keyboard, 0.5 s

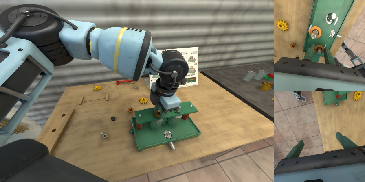R 440 166 159, 0 100 -1, -23 1 97, 110. L 94 320 230, 0 100 0, 30 0 -95, 32. Base. Head 17 41. Camera 474, 0 66 75, 100 0 0

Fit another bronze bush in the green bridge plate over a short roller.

L> f7 z12
